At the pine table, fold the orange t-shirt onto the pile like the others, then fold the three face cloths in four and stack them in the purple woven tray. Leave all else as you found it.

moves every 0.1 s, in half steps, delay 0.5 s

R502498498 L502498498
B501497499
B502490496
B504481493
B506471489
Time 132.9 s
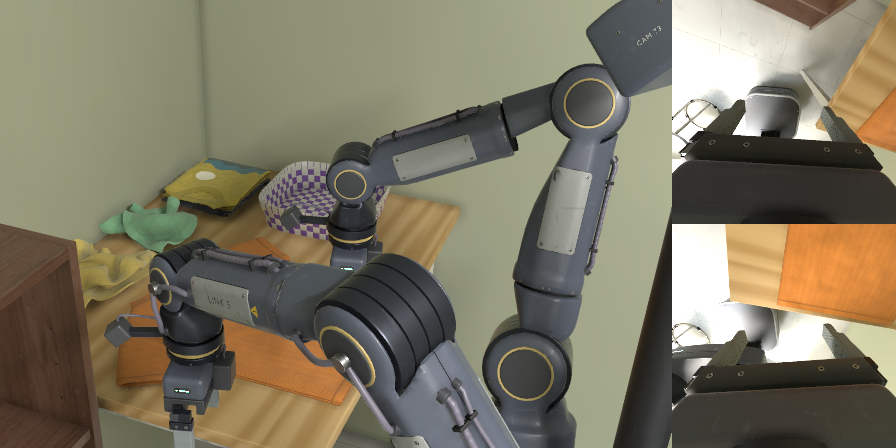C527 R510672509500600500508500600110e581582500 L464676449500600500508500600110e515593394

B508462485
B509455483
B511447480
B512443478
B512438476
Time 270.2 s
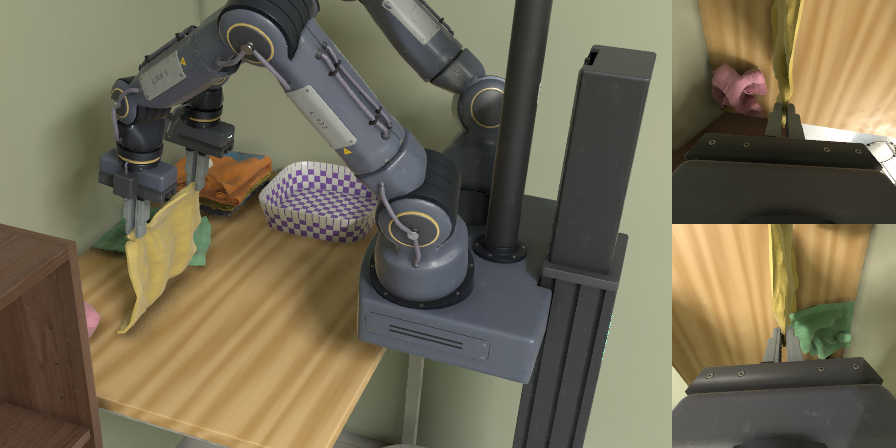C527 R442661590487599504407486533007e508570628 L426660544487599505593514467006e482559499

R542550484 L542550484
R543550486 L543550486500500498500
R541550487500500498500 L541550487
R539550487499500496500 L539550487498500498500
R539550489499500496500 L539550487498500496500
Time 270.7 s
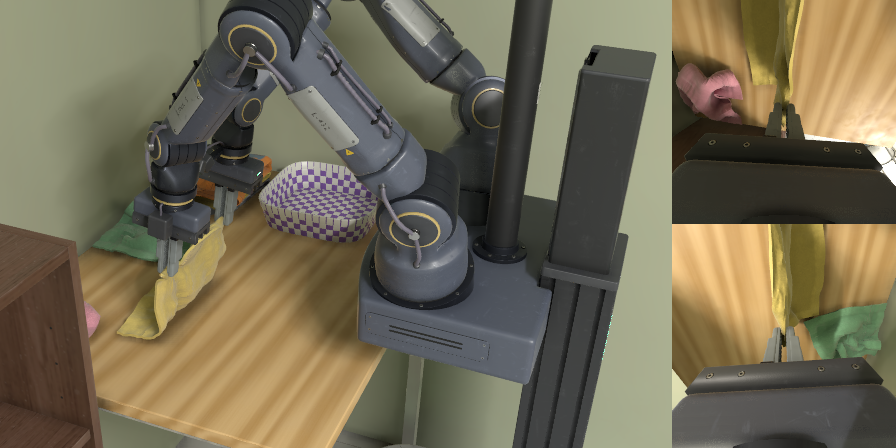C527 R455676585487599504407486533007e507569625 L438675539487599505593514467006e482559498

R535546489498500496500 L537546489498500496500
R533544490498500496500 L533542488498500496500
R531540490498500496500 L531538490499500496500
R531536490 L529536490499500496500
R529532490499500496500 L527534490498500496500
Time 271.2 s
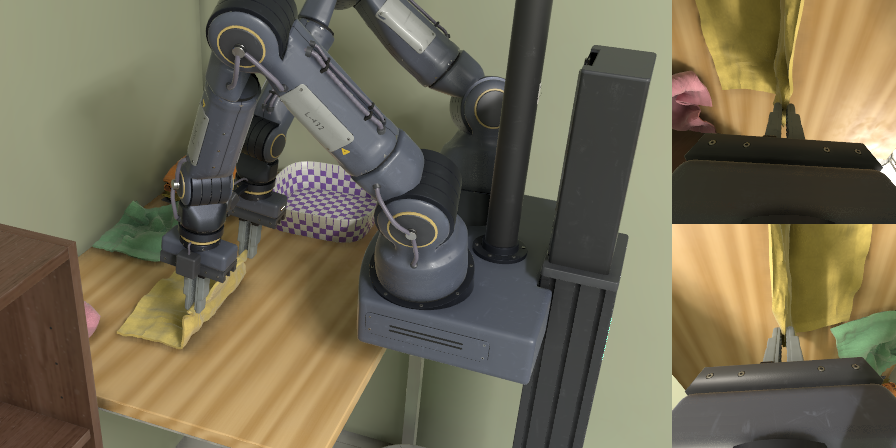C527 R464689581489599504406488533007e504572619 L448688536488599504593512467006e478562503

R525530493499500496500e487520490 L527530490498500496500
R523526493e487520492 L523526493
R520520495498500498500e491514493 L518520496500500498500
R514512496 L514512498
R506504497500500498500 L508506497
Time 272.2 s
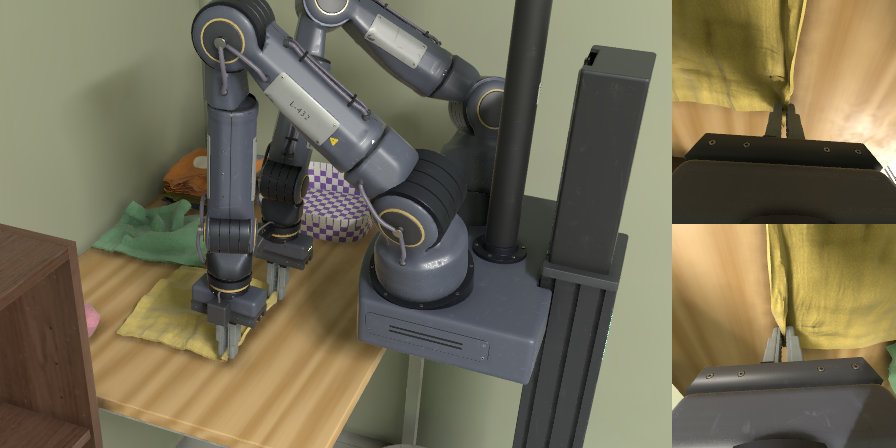C527 R478708576494600501406494533007e497580610 L462707531495600502594505467006e469570526

R494482503 L496484502e494496420
R492476503 L492476503e498494404
R489474506 L486474504500500500500e505492427
R487474510 L487474508e508494451
R483472510 L485472510500500498500e508494457
R479472511500502498500 L481470511e509494463
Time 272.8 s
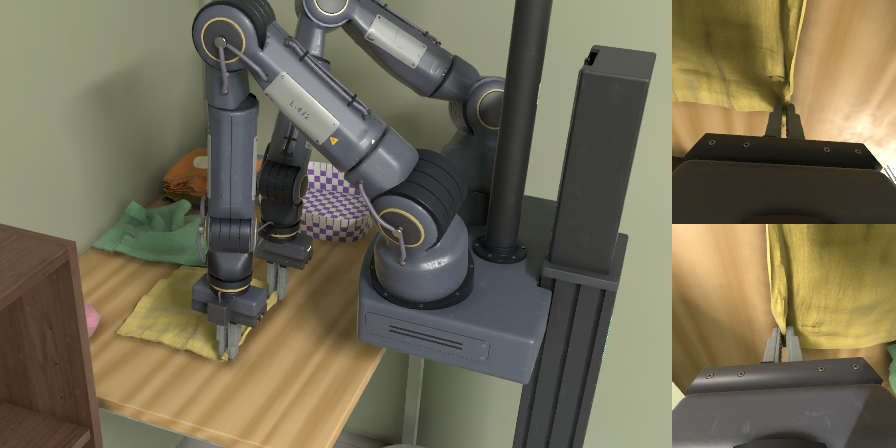C527 R478707577495600502406495533007e497580611 L462707531495600501594505466006e469570525

R475472513 L475472511e508496471
R470472516 L470474514e505500477
R468474516 L468476516500500498500e502502484
R464478519500498498500 L464478517e496506488
R462482519 L462482517
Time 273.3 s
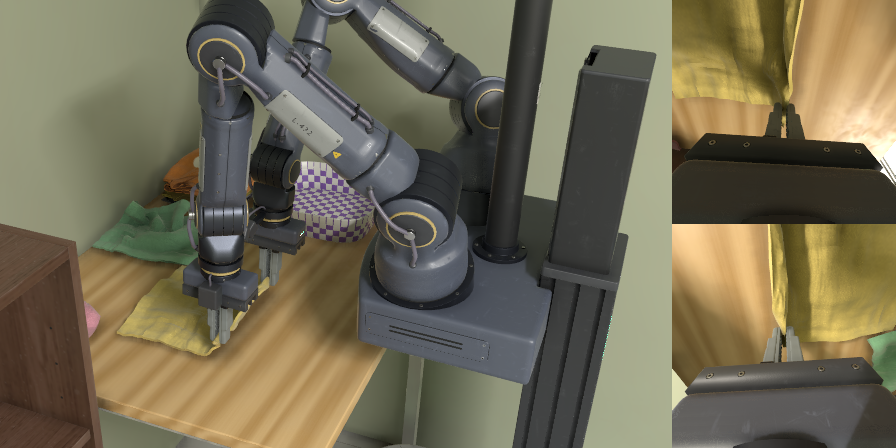C527 R474700578495600502406495533007e499578616 L458700533496600501594504466006e471568507

R458488522 L460488517
R458492520 L460492519
R458498522 L458498520500500498500
R458502522500502498500 L458502520
R458508520 L460508517
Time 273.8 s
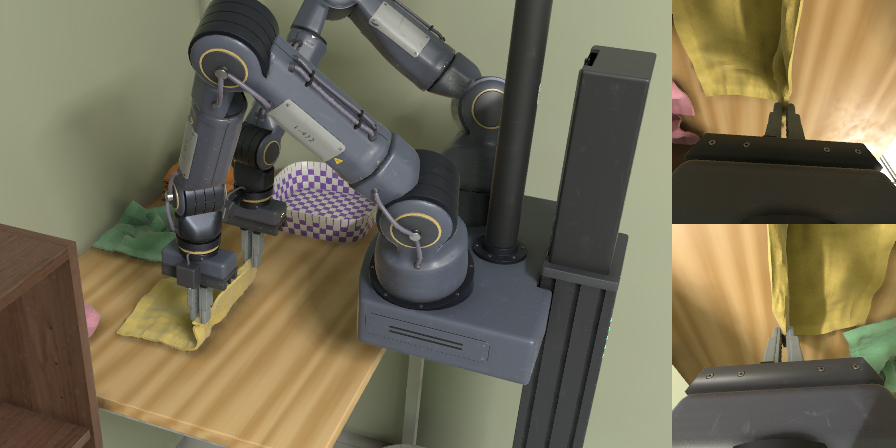C527 R466694582496600502406496534007e500578624 L450694536497600501594503466006e472568501

R460512519 L462512517498500500500
R464516519 L464516517
R466518519498500500500 L466520515
R472522516 L469522512500500500500
R475524513 L475522511
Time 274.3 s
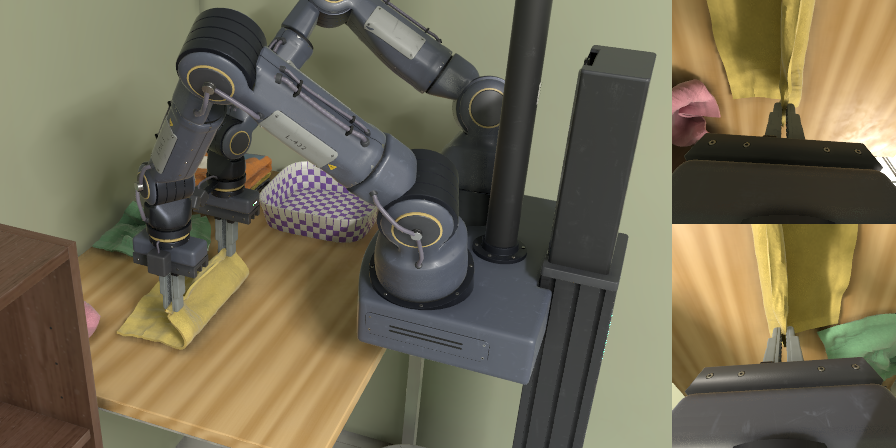C527 R453692587498600501406498534007e498583627 L437692541498600501594502466006e468572501

R477524511 L479524509
R481524511500500498500 L481526509500500500500
R485524510 L485524506
R489524507 L489522506
R493518505 L492518503498500500500
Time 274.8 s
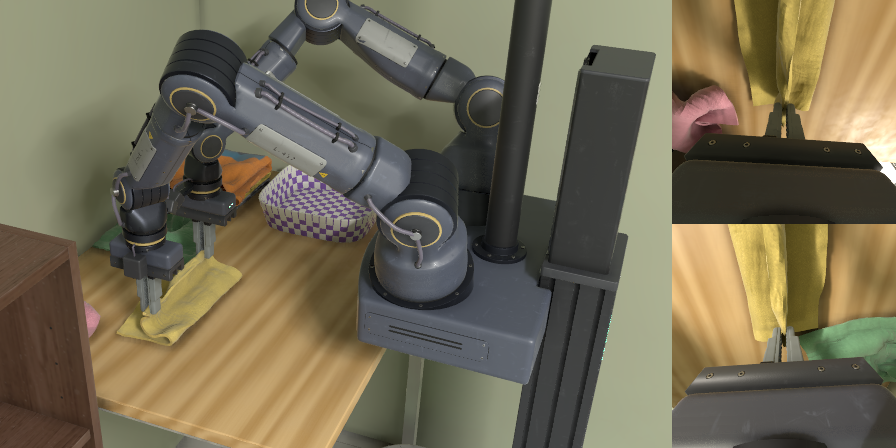C527 R443697592499600500406499534007e494591629 L427697546499600501594501466006e462580505

R495514505 L494516503
R499508504 L496508502500500500500
hold
L502500500
R502498502
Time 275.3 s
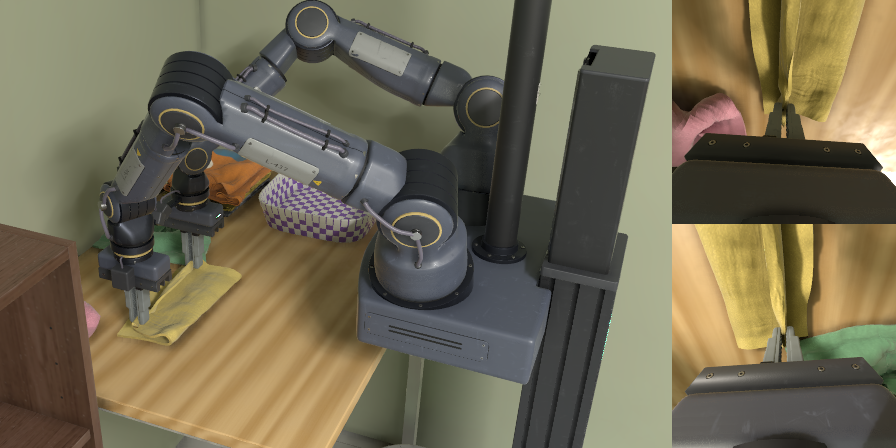C527 R437704594500600500406500534007e491599628 L421704548500600501594501466006e457587508

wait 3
R502498502500498500515 L502498500498500500516
R502498502502498500526 L502498500498500498527
hold
R502498500 L504498499500500500500
hold
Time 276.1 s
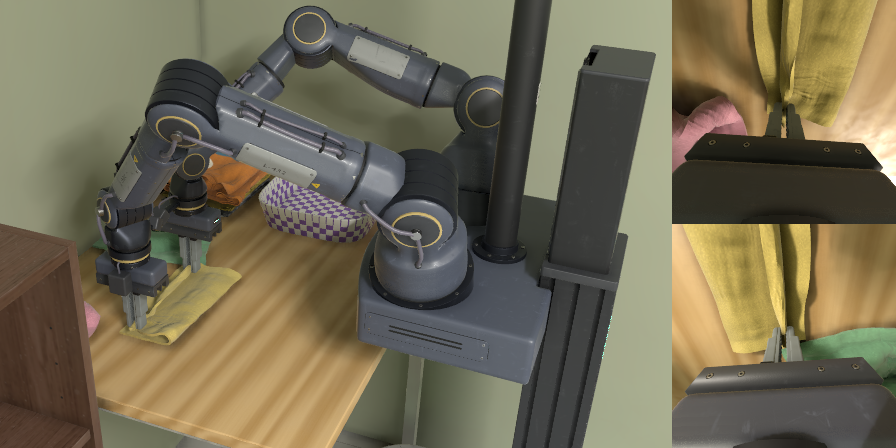C527 R436706595500600500406500534007e490601628 L420707548500600500594500466006e456590508

hold
hold
R502498500500500500511 L502498502500500500511
R504498499
hold
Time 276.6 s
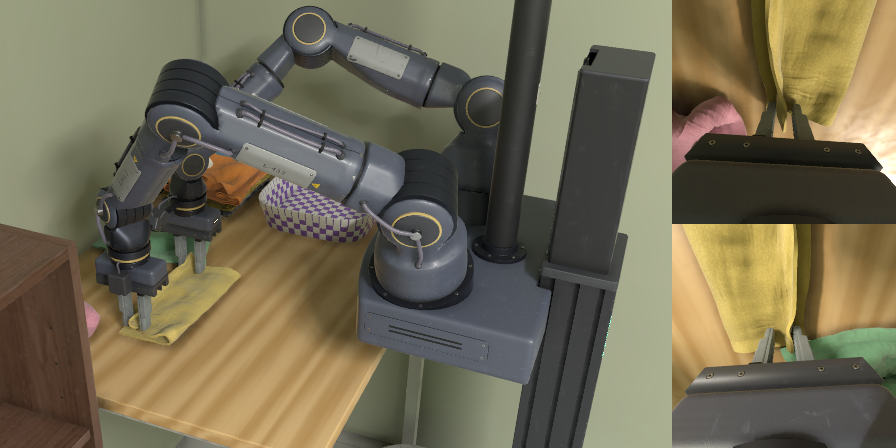C527 R436706595500600501406500533033e490601628 L421706548501600500594499466030e456590509

R498504502 L498504500
R495508505500500500497 L494508503500500500496
R491506505 L491506505
R489502506498500500504 L489502506500500502493
R485500508498500500506 L485500506
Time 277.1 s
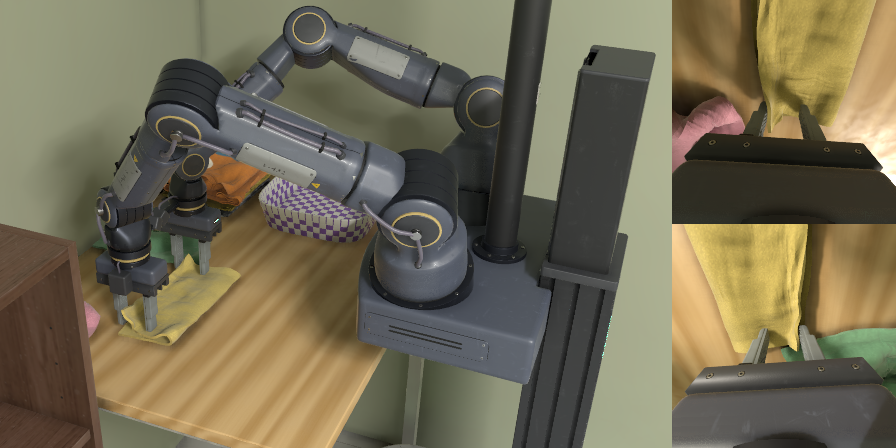C527 R436706595500600501406500533044e490601627 L421706548501600500594499466044e456590509

R481500509500500500505 L481500509500500500496
R479500509 L477498511
R479500507500500502497 L479498509500500500497
R481498509 L481500509
R485498508500500500496 L483500506500500502496
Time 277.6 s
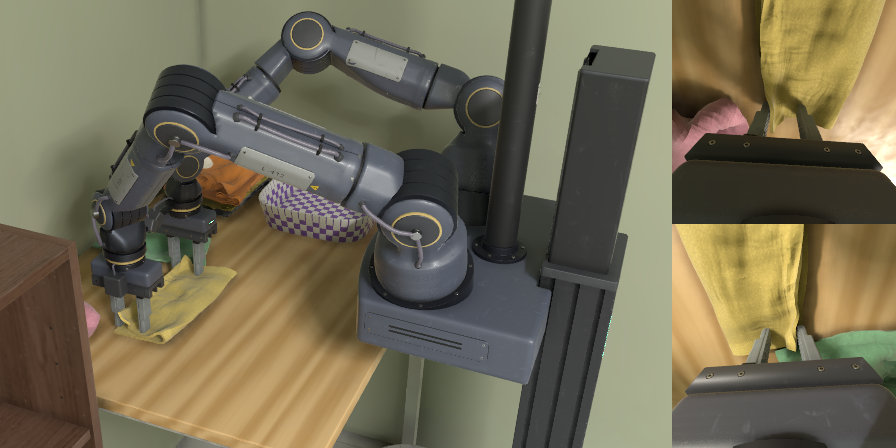C527 R433708596500600500406500533037e490603627 L418708549500600500594500466037e455592509

R489500506 L489498506
R492500503 L493498505
R496498502
hold
hold
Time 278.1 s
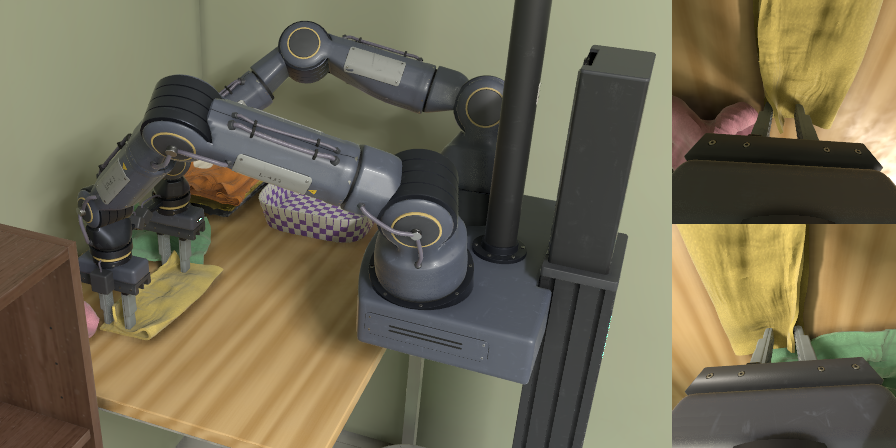C527 R428708598500600500406500533030e488608626 L412708551501600500594499466030e453596511

hold
R506490501500506502500 L504490499500494500500
R508480503500512502503 L506480497500488500503
R513468506500520500500 L510468497500482500500
R515460508500526500504 L512462496498476500500
R517460510500528500500 L511466494498472500500
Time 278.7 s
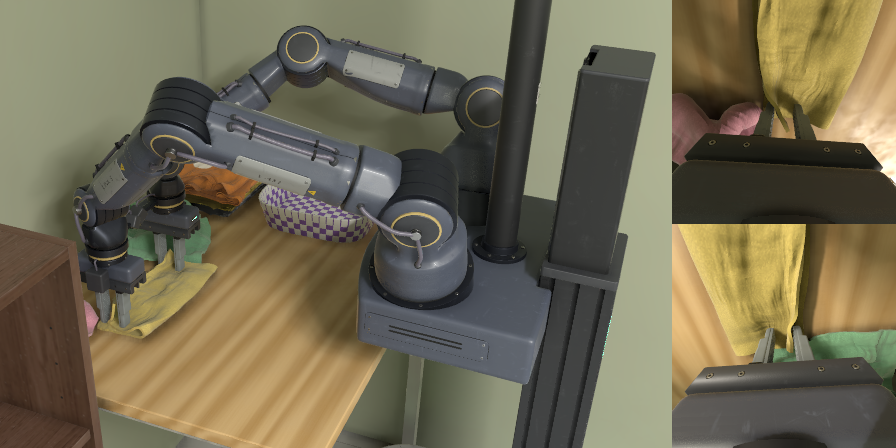C527 R426708599500600500406500533026e488609626 L410708552500600500594500466026e453597512

R518468512500528500500e512474517 L511474494500472500500
R518476512500528500500 L509486495500472500500
R518482514500528500503 L511494494500472500500
R518486514500528500500 L511498494500474500500
R520488516500528500500 L511498494500472500503
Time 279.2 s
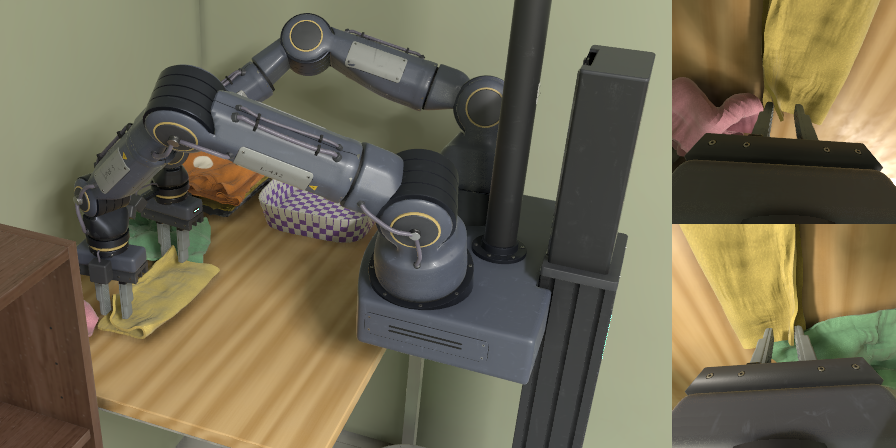C527 R428702600500600500411500546030e490603627 L411702551500600500598500479029e455592511

R522488515498530500500 L511500494500468500500
R522488517500532500503 L511500494500468500504
R523488519500534500500 L513500494500466500500
R523488519500534500500 L515498494500466500500
R525488521500536500500 L513498494500466500500
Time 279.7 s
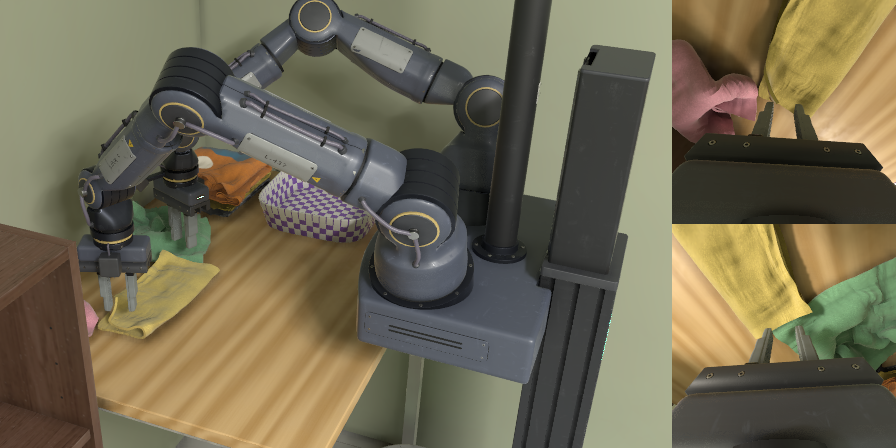C527 R431696603500600501425499566033e493595631 L414699550500600500600500503029e457587512

R525488521500536500503 L513500494500466500500
R525490521500534500500 L513500494500466500500
R523492521500534500500 L513500494500466500503
R523490521500532500500 L513500494500466500500e502496502
R525490519500532500504 L513500492500466500504
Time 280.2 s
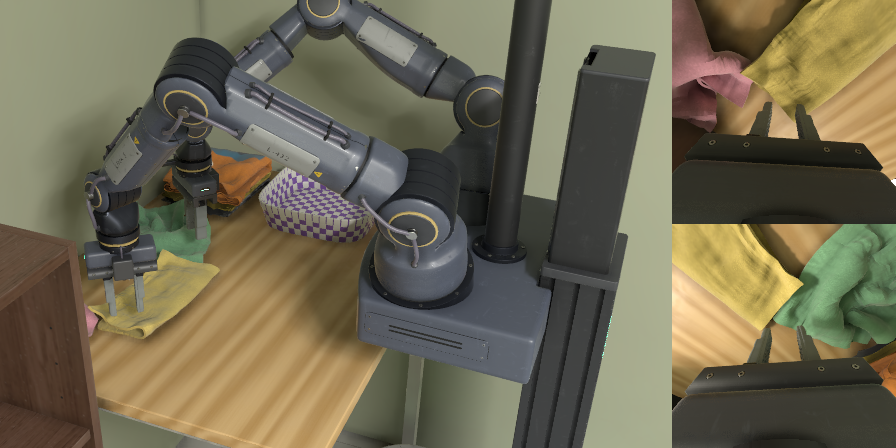C527 R437693608500600500451500587036e497589633 L417699548501600500593500536033e459584513

R523492519500532500500 L511498493500468500500
R523492519500530500500 L511498494500470500500
R521494520500528500500 L512500496500472500500
R520494518500528500503 L512500496500474500500
R518494516500526500500 L509500495500474500500
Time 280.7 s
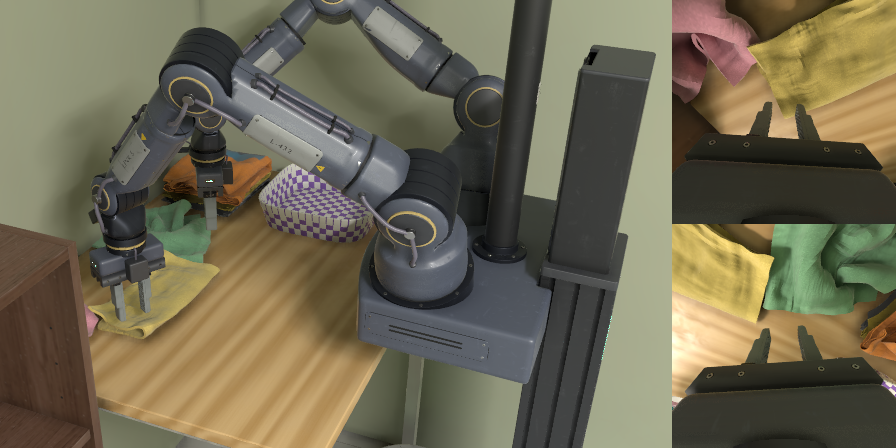C527 R444691614500600500482500598039e501582635 L420700546501600500576500565034e460581515

R518494514500522500500 L509500495500476500503
R516494512500520500500 L509500495500480500500
R514496512500518500503 L508498497500482500500
R511496511500516500500 L506498497500484500500
R509496509500512500500 L506498497500488500504
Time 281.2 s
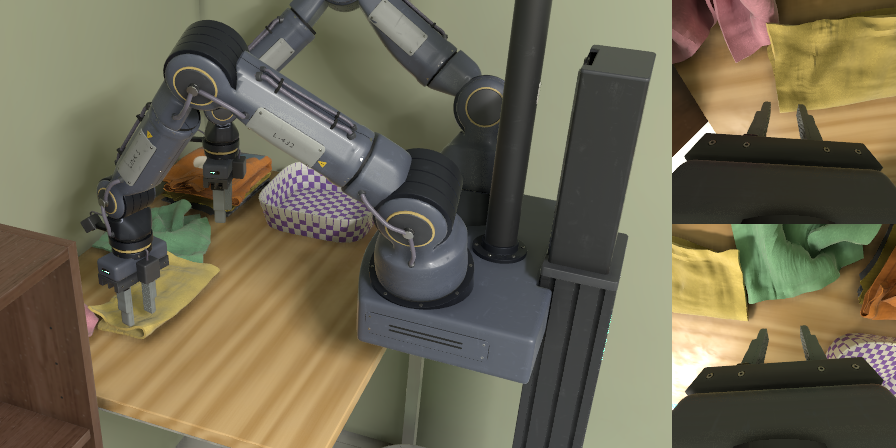C527 R449689619500600500512500599046e505577636 L423700545501600500555499584037e462579516

R509498505500508500500 L506498499500492500500
R506498503500504500500 L504498499
R504498501500502500500
hold
hold
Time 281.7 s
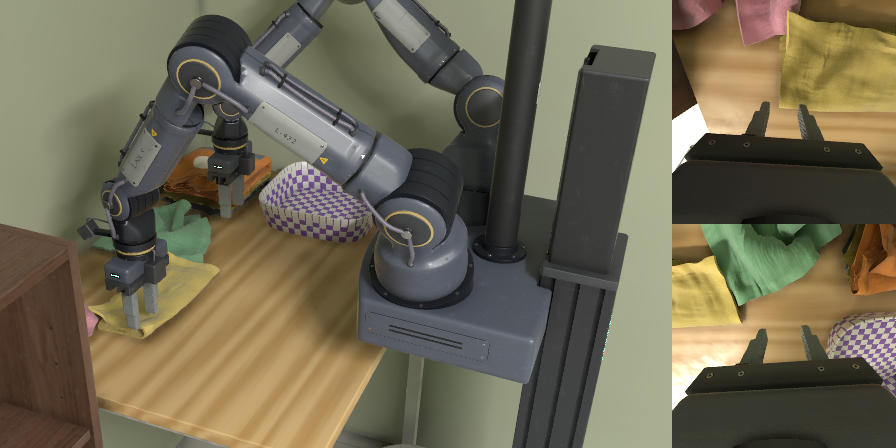C527 R453688623500600500530500595049e507574636 L424700544501600500538499593040e462578518

L495502505
L485504510504498499500
L475506513506498499500
L470508516508500499497
L468510518508500499497
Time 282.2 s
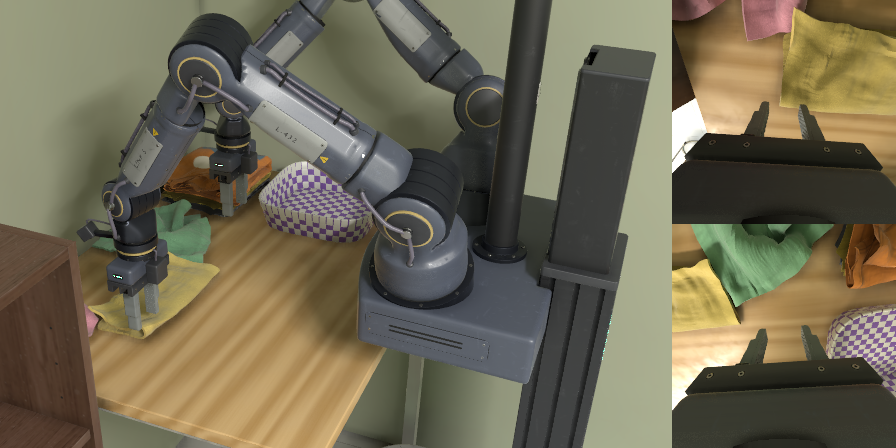C527 R454688623500600500534500594049e508573636 L425700543501600500534499594042e463578518

L474510515508500497500
L479512511508500499500
L487516508506500499500
L491514507504500499500
L495512505504500499500
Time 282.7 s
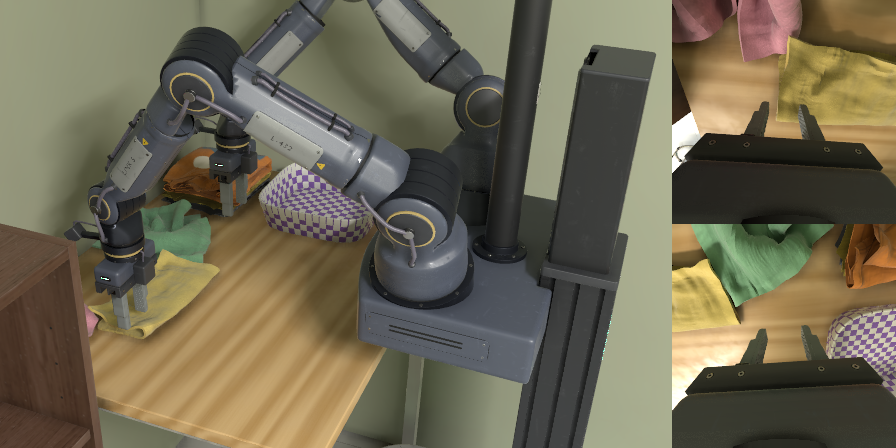C527 R453688623500600500534500594049e508573636 L419702547502600505534495594041e460582517

L496506502
hold
hold
hold
hold
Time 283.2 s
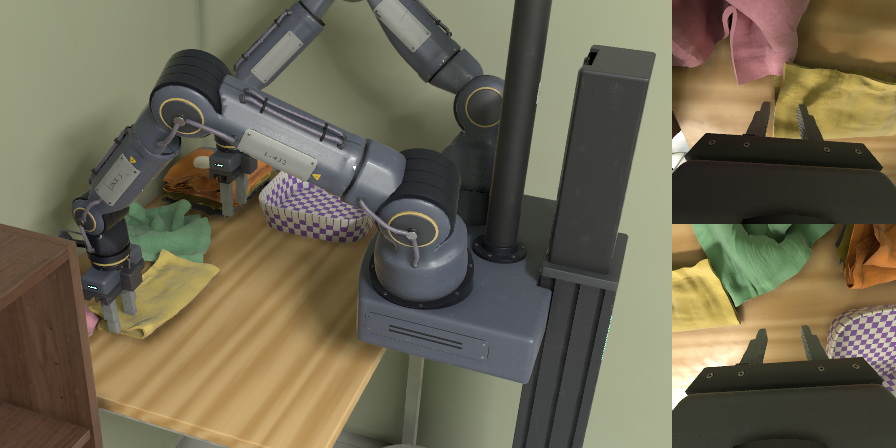C527 R453688623500600500534500594049e508573636 L414706549504599511533489594039e456589515

L502502500
L502508500
L502508500
L502504500
L502502500
L502502500
L502502500
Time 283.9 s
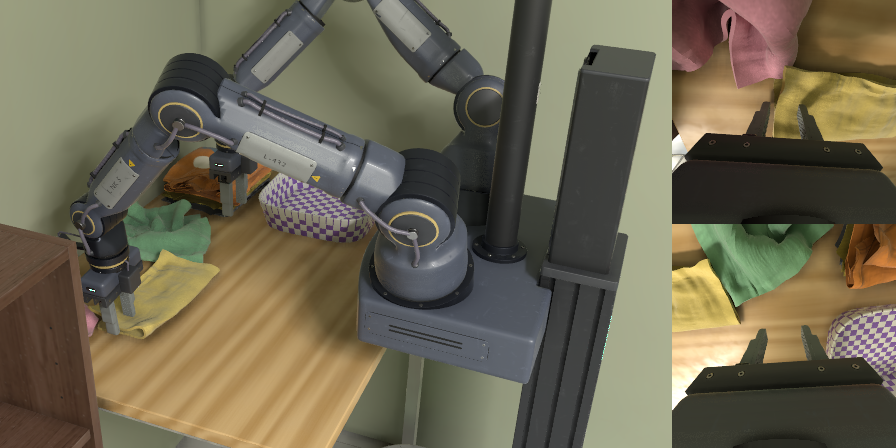C527 R454688623500600500534500594049e508573636 L413707550503599511533488594039e456590515

L502502500
hold
L502502500
hold
hold
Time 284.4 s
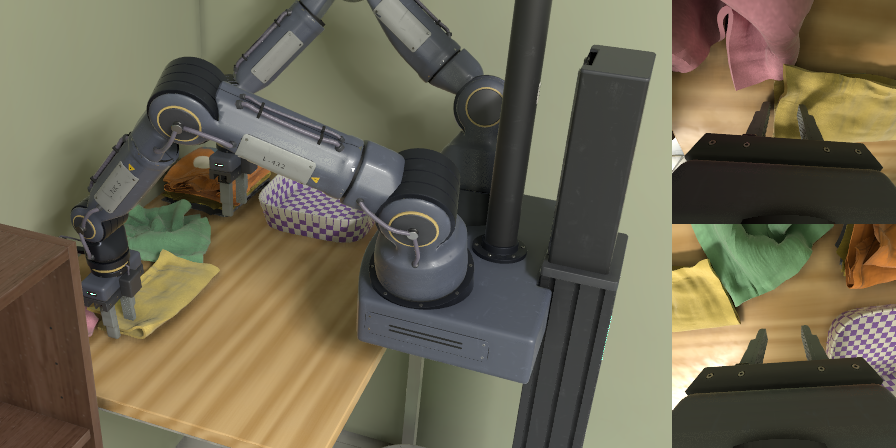C527 R454688623500600500534500594049e508573636 L413709550503599511533488593039e455591515

L502502500500500500496
L502502502
L502502504498500500491
L505502505
L504504503500500500495
L505504505
L505504505500500500495
L505504507
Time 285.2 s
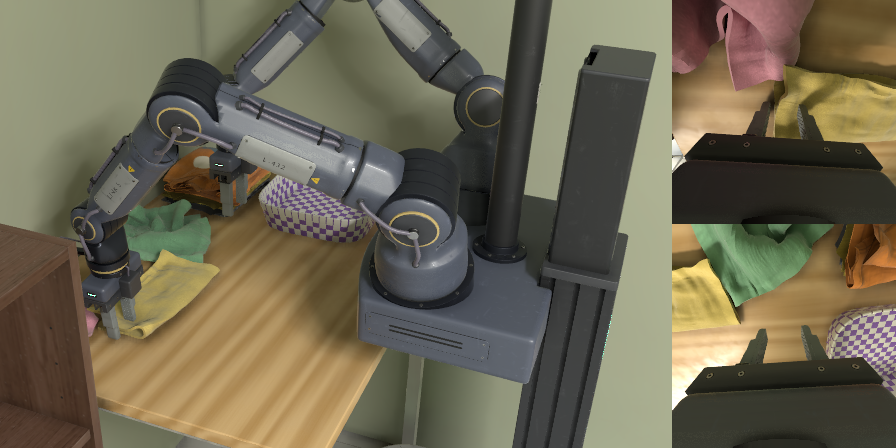C527 R454688623500600500534500594049e508573636 L413709550504599512534488593039e455592515

L505504505498500500495
L505504507
L505504505500500500492
L507504507500500500492
L507504505500500500494
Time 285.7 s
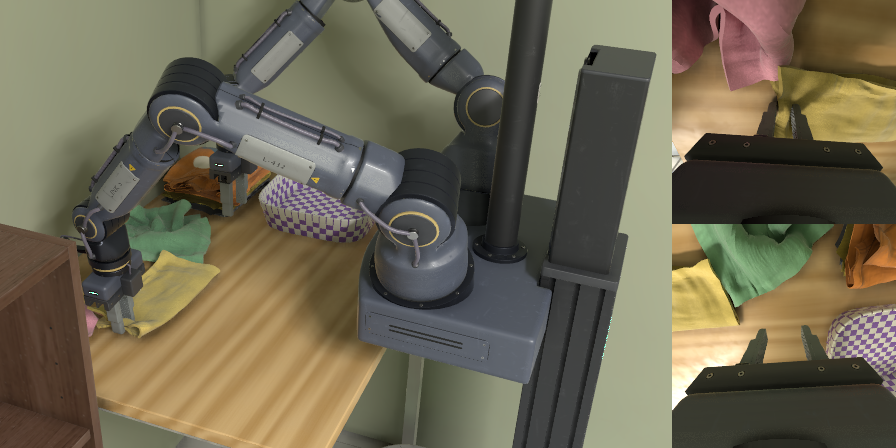C527 R454688623500600500534500594049e508574636 L414709551504599512533488593020e455592516

L507504505500500500494
L504504503500500500495
L504504501500500500495
L504504501500500498495
hold
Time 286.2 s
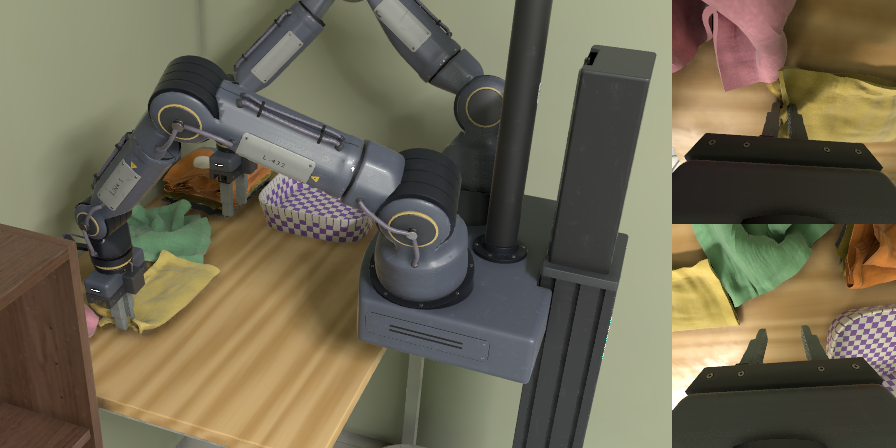C527 R454688623500600500534500594049e508574636 L414709553503599511533488593011e455592517

hold
R504498501 L507496505498500500500
R507498505 L507486509
R509498507 L507478511498500500500
R509496507 L508474513
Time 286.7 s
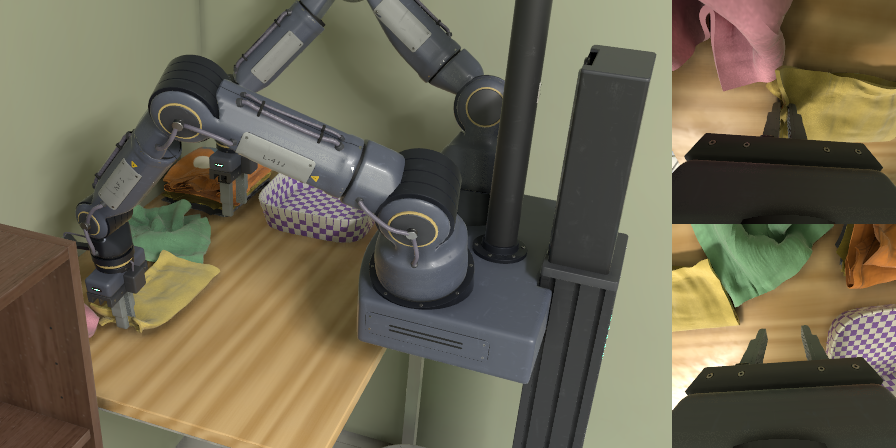C527 R454688623500600500534500594049e508574636 L414709553504599512533488593010e455592517

R509496507 L508470515498500502500
R511496509 L511468519
R511496509 L511468523496500501500
R511496509 L514470526
R511498509 L514472530498500500500
